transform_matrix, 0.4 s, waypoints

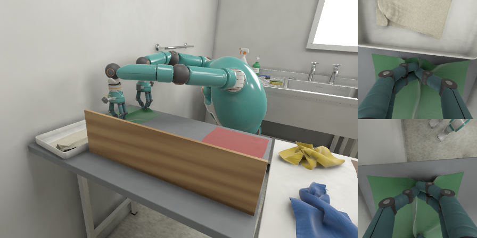R 560 146 32, -1 0 -100, -79 62 1, 0, tips 0 -4 143, 12 5 145, -12 6 145. L 687 291 14, -4 3 -100, 78 -62 -5, 0, tips 0 4 141, 12 -6 144, -12 -7 144. Base. Camera 576 1266 425, -18 -91 -38, -98 17 5
right matrix: -0.617 -0.787 -0.008 0.560 -0.787 0.617 0.002 0.146 0.004 0.007 -1.000 0.032; gripper: 0.000; thumb: 0.000 -0.004 0.143; index: 0.012 0.005 0.145; middle: -0.012 0.006 0.145
left matrix: 0.623 0.781 -0.036 0.687 0.782 -0.623 0.031 0.291 0.002 -0.047 -0.999 0.014; gripper: 0.000; thumb: 0.000 0.004 0.141; index: 0.012 -0.006 0.144; middle: -0.012 -0.007 0.144
base: 0.000 0.000 0.000

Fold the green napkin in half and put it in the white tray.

right matrix: -0.617 -0.787 -0.008 0.561 -0.787 0.617 0.002 0.147 0.004 0.008 -1.000 0.028; gripper: 0.019; thumb: 0.000 -0.021 0.145; index: 0.012 0.019 0.146; middle: -0.012 0.020 0.146
left matrix: 0.624 0.781 -0.036 0.687 0.782 -0.623 0.029 0.290 0.000 -0.047 -0.999 0.013; thumb: 0.000 -0.012 0.132; index: 0.012 0.008 0.137; middle: -0.012 0.008 0.137
